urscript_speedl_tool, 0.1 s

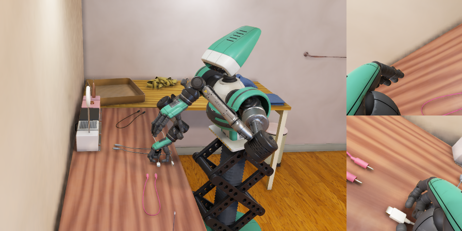R -14 886 1495, 0 98 -18, -99 -2 -11, 16, tips 17 25 107, 17 69 108, 6 43 74, -10 40 66, -21 39 59. L 18 574 1220, 0 100 0, 94 0 33, 96, tips 15 12 123, 21 -106 124, 4 -106 125, -12 -107 122, -28 -104 102. Base. Camera 893, 3 38 92, 100 -7 0

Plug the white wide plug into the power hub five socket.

speedl(in_tool([-0.006, 0.002, 0.031, -0.03, 0.00, 0.10]), a=5) # right
rq_move(212) # right
set_thumb([0.000, 0.000, 0.000]) # right
set_index([0.000, 0.000, 0.000]) # right
set_middle([0.000, 0.000, 0.000]) # right
set_ring([0.000, 0.000, 0.000]) # right
set_little([0.000, 0.000, 0.000]) # right
speedl(in_tool([0.000, 0.000, 0.000, 0.00, 0.00, 0.00]), a=5) # left
rq_move(0) # left
set_thumb([0.000, 0.000, 0.000]) # left
set_index([0.000, 0.000, 0.000]) # left
set_middle([0.000, 0.000, 0.000]) # left
set_ring([0.000, 0.000, 0.000]) # left
set_little([0.000, 0.000, 0.000]) # left
set_base([0.000, 0.000, 0.00])
